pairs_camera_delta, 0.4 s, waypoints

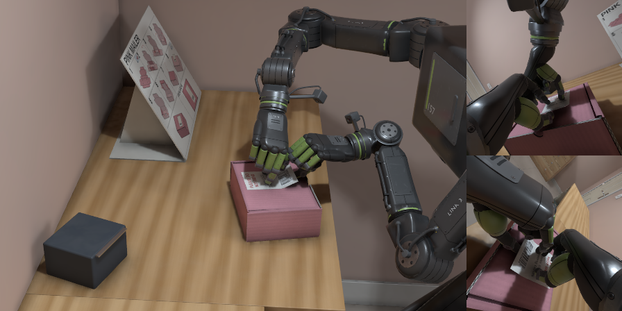R 74 41 1570, -24 86 44, 8 47 -88, 16, tips 15 25 124, 15 68 125, 7 43 70, -10 40 63, -21 40 57. L 123 32 1571, -73 65 22, 62 48 62, 13, tips 15 -27 124, 16 -66 126, 7 -44 74, -10 -40 66, -21 -39 59. Base. Camera 872, 3 -88 -48

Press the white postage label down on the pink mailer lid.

R: position x=-1 y=+4 z=+3 rotation rx=+0.0 ry=+0.0 rz=-0.1 grip=+3 thumb thumb_x=+0 thumb_y=-2 thumb_z=+1 index index_x=+0 index_y=+2 index_z=+0 middle middle_x=+0 middle_y=+0 middle_z=+2 ring ring_x=+0 ring_y=+0 ring_z=+3 little little_x=+0 little_y=+0 little_z=+2 | L: position x=+1 y=+3 z=+2 rotation rx=-0.4 ry=+0.4 rz=-0.5 grip=+28 thumb thumb_x=-3 thumb_y=+28 thumb_z=+0 index index_x=+0 index_y=+0 index_z=+0 middle middle_x=-1 middle_y=+0 middle_z=+0 ring ring_x=+0 ring_y=+0 ring_z=+0 little little_x=+0 little_y=+0 little_z=+0 | base forward=+0 left=+0 turn_left=+0.0
